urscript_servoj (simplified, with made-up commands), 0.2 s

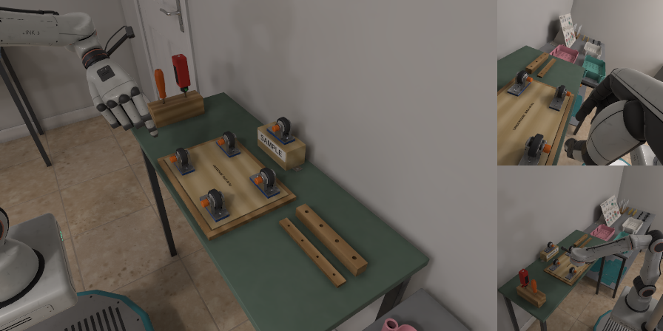R joints -37 1 108 -82 116 104, 493 91 184, 28 -18 -94, -9 -98 16, 20, tips 21 37 176, 22 96 179, 9 62 105, -14 57 94, -31 56 84. Torso joints 356. Base. Camera 321 -718 665, 39 68 -62, 85 -52 -3
servoj([-0.6497, 0.0103, 1.8935, -1.4375, 2.0262, 1.8168])
rq_move(217)
set_thumb([0.021, 0.037, 0.176])
set_index([0.022, 0.096, 0.179])
set_middle([0.009, 0.062, 0.105])
set_ring([-0.014, 0.057, 0.094])
set_little([-0.031, 0.056, 0.084])
set_torso([0.356])
set_base([0.000, 0.000, 0.0000])

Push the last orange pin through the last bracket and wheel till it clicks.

servoj([-0.6498, 0.0104, 1.8875, -1.4428, 2.0364, 1.8082])
set_thumb([0.021, 0.038, 0.176])
set_middle([0.009, 0.062, 0.106])
set_little([-0.030, 0.055, 0.084])
set_base([0.000, 0.000, -0.0001])
